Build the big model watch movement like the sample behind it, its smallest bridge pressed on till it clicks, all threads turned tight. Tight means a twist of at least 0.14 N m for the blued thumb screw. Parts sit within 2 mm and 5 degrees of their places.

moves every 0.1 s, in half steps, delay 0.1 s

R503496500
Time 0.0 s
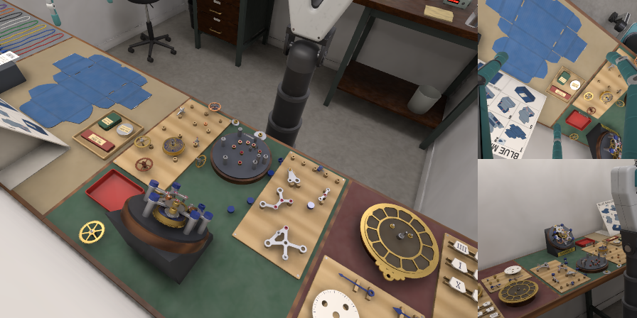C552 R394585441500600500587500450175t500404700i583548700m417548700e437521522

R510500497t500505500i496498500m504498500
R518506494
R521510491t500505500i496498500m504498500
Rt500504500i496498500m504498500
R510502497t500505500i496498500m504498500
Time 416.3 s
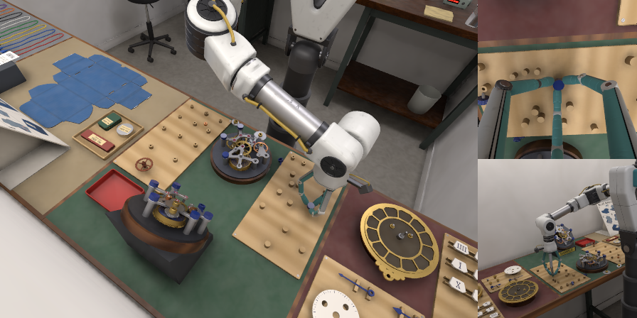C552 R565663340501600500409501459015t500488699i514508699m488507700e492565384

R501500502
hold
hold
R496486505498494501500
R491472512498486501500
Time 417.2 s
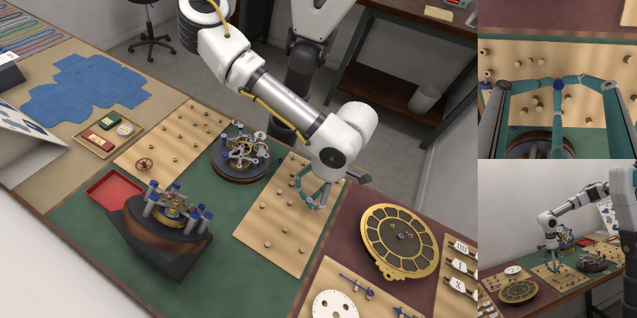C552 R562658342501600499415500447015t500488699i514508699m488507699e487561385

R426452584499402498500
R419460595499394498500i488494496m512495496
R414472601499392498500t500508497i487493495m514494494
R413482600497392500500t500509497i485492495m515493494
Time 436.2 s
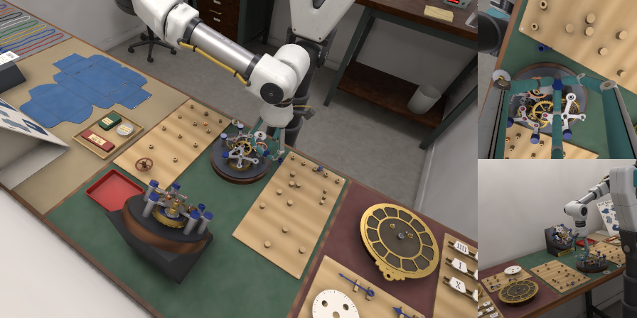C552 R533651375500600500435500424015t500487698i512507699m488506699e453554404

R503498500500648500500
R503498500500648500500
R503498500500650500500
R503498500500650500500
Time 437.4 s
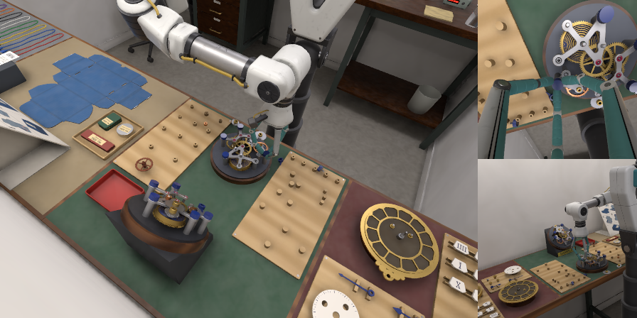C552 R533651375500600500497500600015t500487698i512507699m488507699e452572412

R503498500500648500500
R503498500500648500500
R503498500500644500500t500508498i486495495m513492495
R503498500500614500500t500503499i495498498m504497498
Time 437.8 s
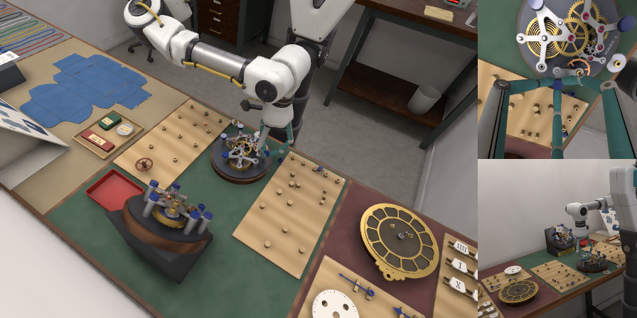C552 R533651375500600500569500572015t500487698i512507699m488507699e454579415

R504498502501580502500t500499500i501500500m499500500
R504498502501544502500t500499500i501501500m499501500
Rt500498500i501501500m499501500
Rt500498500i501502500m498501500
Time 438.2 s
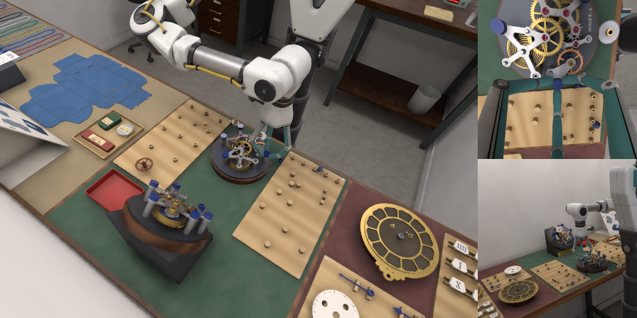C552 R533651375500600500593500536019t500484699i514508699m487507700e455584417

R501500502i501501500
hold
Rt500499500i501501500m498501500
R503498500500492500500
R503498500500456500500t500499501i501500500
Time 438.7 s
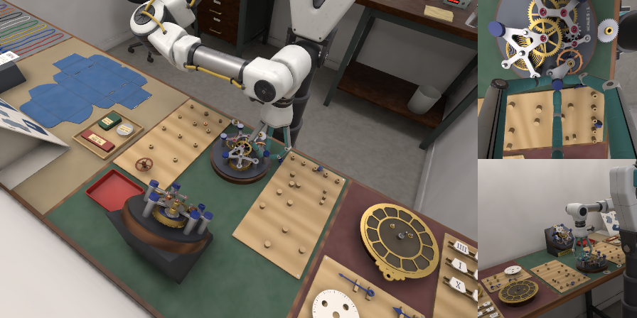C552 R533651375500600500594500534023t500482699i516509699m484509700e455585418

R503496500500412500500t500499501i501500500
R503496500500378500500
R503496500500362500500t500499500
R503496500500356500500
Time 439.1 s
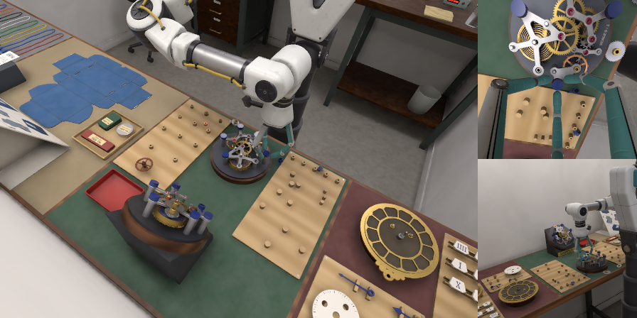C552 R533651375500600500570500572025t500481700i516510699m483509700e454581416

R504496502500352500500e483446481
R503496500499350498500
R503496500500350500500
R501496502500352500500
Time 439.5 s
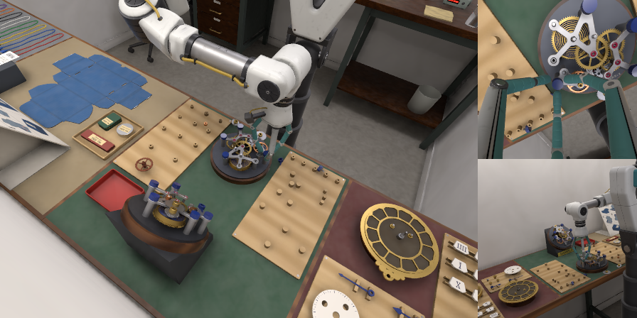C552 R533651375500600500498500600026t500480700i517510699m483509700e453573412

R503496500500352500500
R503498500500352500500
R501498502500352500500
R503498500500352500500
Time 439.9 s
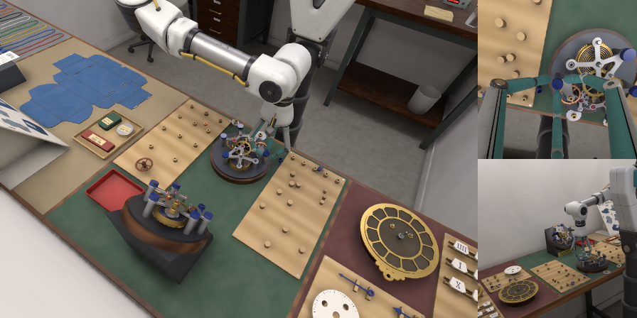C552 R533651375500600500427500568026t500480700i517510699m483509700e452567409

R503498500500350500500
R504498502500350500500
R503498500500350500500
R504498502500352500500
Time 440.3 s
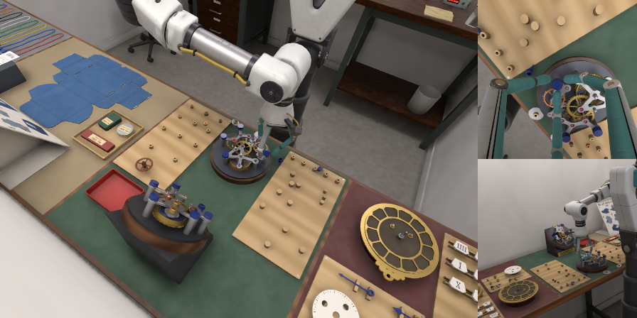C552 R533651375500600500400500495026t500480700i517510699m483509700e452561407

R503498500500352500500
R501498502500352500500
R501498502500350500500e501460489
R501500502500350500500
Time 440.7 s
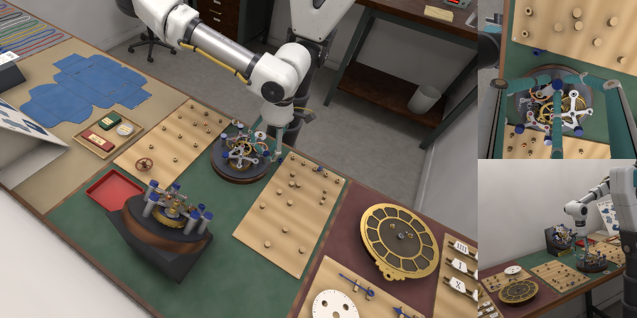C552 R533651375500600500434500425026t500480700i517510699m483509700e453555405

R503500500500350500500
R503500500500352500500
R503500500500352500500
R503500500500352500500
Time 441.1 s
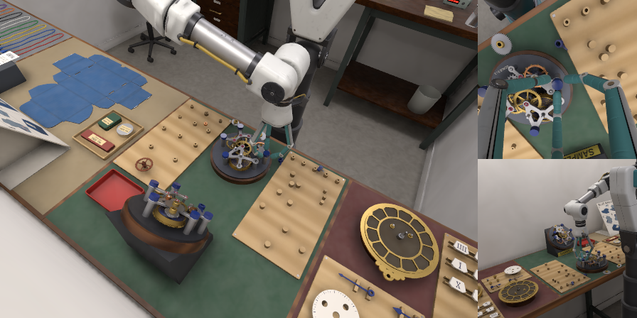C552 R533651375500600500508500400026t500480700i517510699m483509700e453550403

R503500500501356502500t500503500i498499500m503499500
R503502500501386502500t500505500i496498500m505498500
R503502500500422500500t500505500m505497500
R501502502500456500500t500505500i496498500m505497500
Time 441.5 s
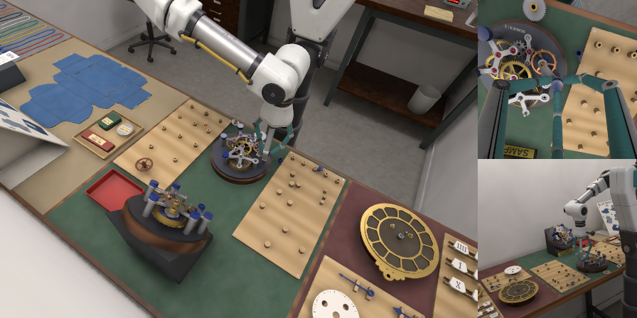C552 R533651375500600500572500430019t500484700i514508699m487508700e455546401

Rt500501500i496497500m501500500
Rt500504499i496497499m505497498
Rt500511496i488492495m514492494
R503498500t500515494i483490492m520489491
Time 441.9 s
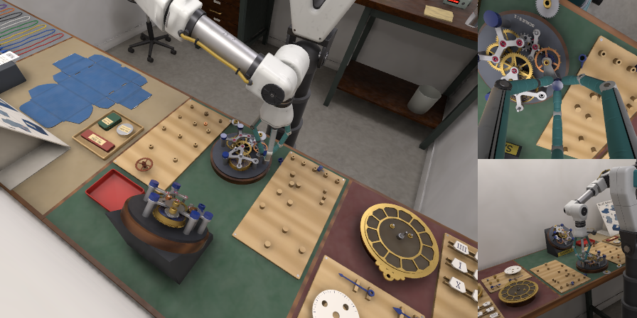C552 R533651375500600500580500440017t500486700i512508700m487507700e455545401

Rm519489492
R503498500500506500500t500513495i484490493
R504496499500540500500
R504496499500584500500
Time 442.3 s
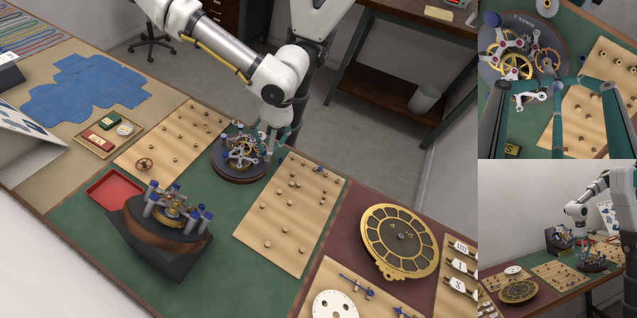C552 R533651375500600500579500439015t500487699i512507699m488507699e455545401

R504496502498620501500
R504496502498638501500
R504496502500646500500i483492493m517489493e491520512
R503496500500648500500
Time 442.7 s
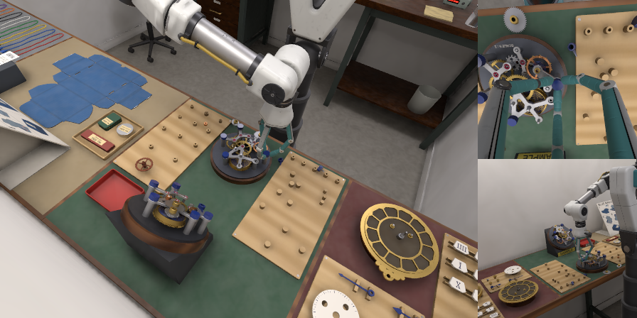C552 R533651375500600500531500405015t500486699i512506699m488507699e454548402

R503496500500650500500t500515495i480491492m520487491
R503496500500648500500t500513496i483492493m517489493
R503496500500650500500m516487493
R503496500500650500500i483493493m513483493
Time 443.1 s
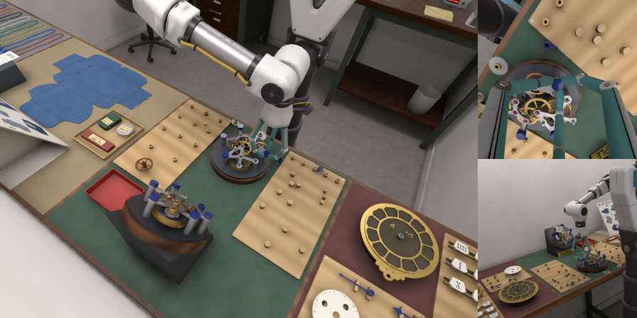C552 R533651375500600500453500412015t500486699i512506699m492511699e453552403

R504498502500650500500t500515495i481493492m512481492
R504496502500648500500t500514495i482493493m511482493
R504496502500648500500i483493493
R504496502500648500500t500516494i482491492m515481491
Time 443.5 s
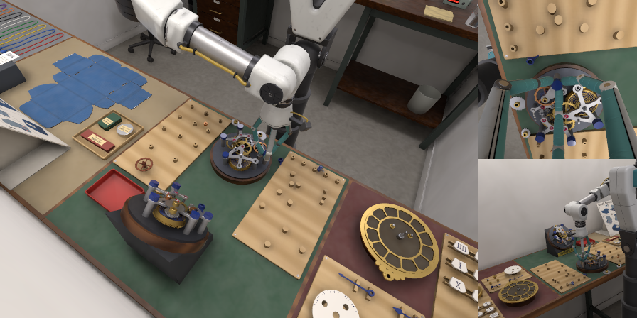C552 R533651375500600500404500472014t500486699i511507699m490509699e452558406

R504496502500650500500t500518494i480490491m518480490
R504496502500650500500t500520493i478488490m520478489
R504496502500650500500
R506496501500648500500
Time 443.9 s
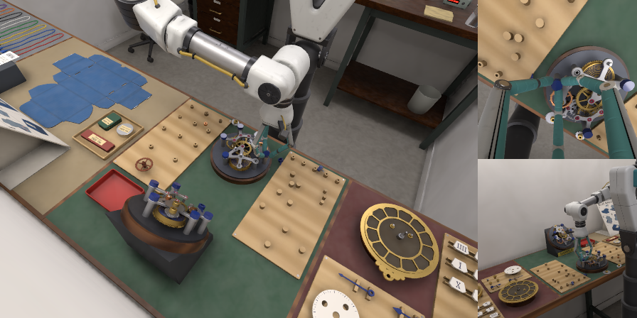C552 R533651375500600500413500550014t500486699i510507699m490509699e452564408

R506496501500648500500t500519493
R506496501500648500500e499534518
R506496501500650500500m519477489
R504496499498650501500
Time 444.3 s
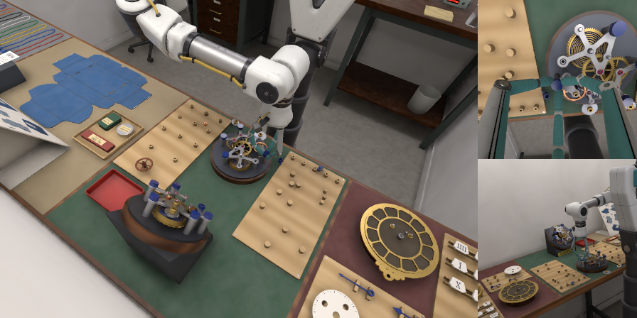C552 R533652375501600500475500597014t500486699i510507699m489508699e452571411

R504496499498648501500
R504496499500648500500
R504496499500648500500m519476489
R504496499500646500500t500516494i482491492m517484491
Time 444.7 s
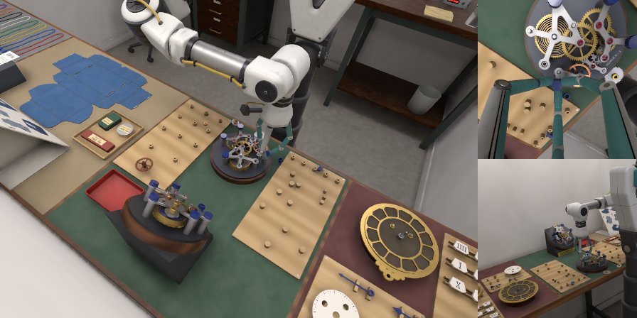C552 R533652376501600500552500585014t500486699i510507699m489508699e453577414

R503496498501618502500t500506498i493496497m506493497
R503496498501582502500t500499500i501500500m500501500
R503496498500546500500t500499500i501501500m499501500
R502496499498522501500t500498500i501501500m498500500
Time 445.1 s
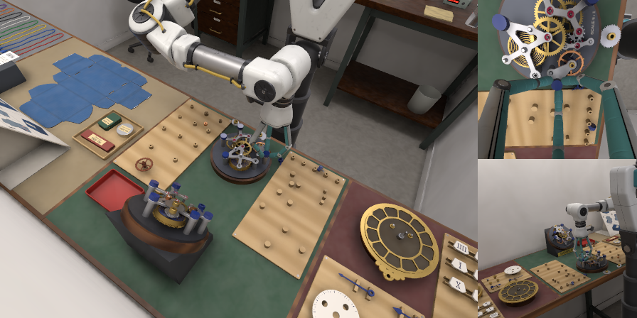C552 R533651375500600500592500540017t500485699i512508699m489509700e455584417

R503498500t500498500i500501500m498500500
Rt500497500i501501499m497501500
Rt500498500i501501499
hold
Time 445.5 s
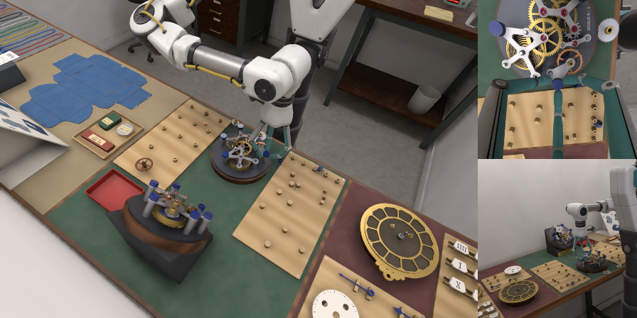C552 R533651375500600500594500534022t500482699i514509699m486510700e455584418

R503498500500496500500
R503498500500460500500i501500501m499500500
R503496500500416500500i502500501
R501496502500380500500m499499500
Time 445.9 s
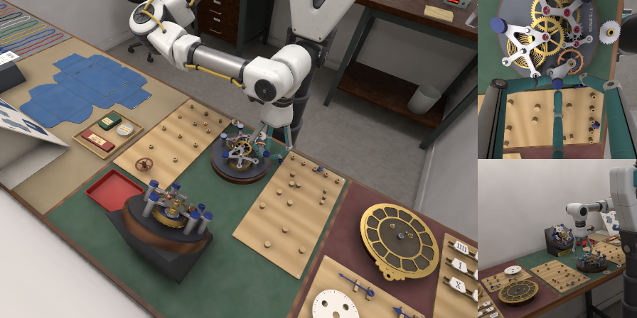C552 R533651375500600500590500543024t500481699i515510699m484510700e455584417

R501496502500362500500
R501496502500356500500
R504496502501352502500
R504496502500352500500
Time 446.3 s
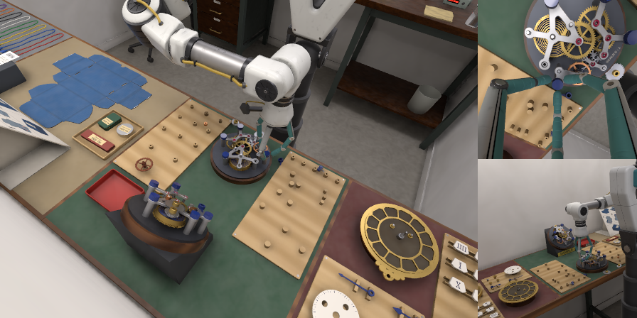C552 R533651375500600500539500592025t500481699i516509699m484510700e453578414

R504496502500350500500
R503496500500352500500e491448482
R503496500500352500500
R503498500500352500500
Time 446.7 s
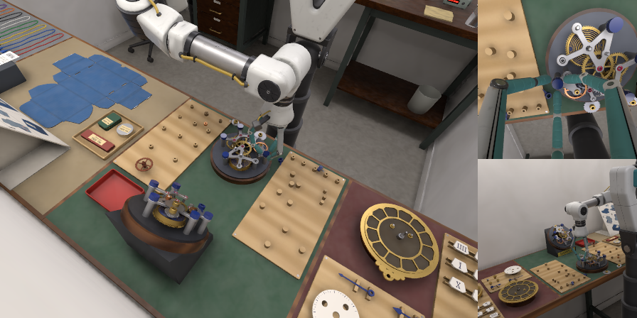C552 R533651375500600500461500592025t500481699i516509699m484510700e452570411

R501498502500350500500
R501498502500350500500
R501498502500350500500
R503498500500352500500
